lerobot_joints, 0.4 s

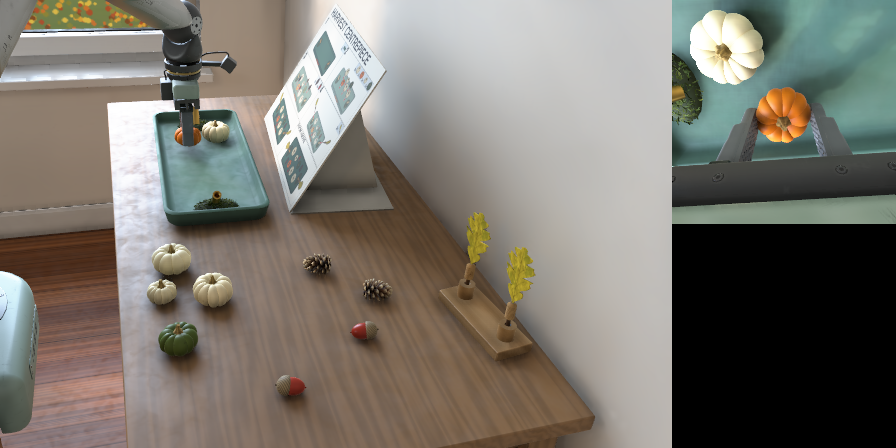R joints 26 48 -18 77 15 58 45, 537 -372 45, -1 0 -100, -100 3 1, 49. Torso joints 391. Camera -767 -252 635, 81 -28 -52, -29 -96 6
{"j1.pos": 26.0, "j2.pos": 47.6, "j3.pos": -17.7, "j4.pos": 77.2, "j5.pos": 15.2, "j6.pos": 57.8, "j7.pos": 45.2, "grip.pos": 44, "t1.pos": 390.7}

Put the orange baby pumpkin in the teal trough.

{"j1.pos": 26.3, "j2.pos": 48.8, "j3.pos": -17.4, "j4.pos": 77.8, "j5.pos": 15.6, "j6.pos": 55.9, "j7.pos": 44.8, "grip.pos": 53, "t1.pos": 390.6}
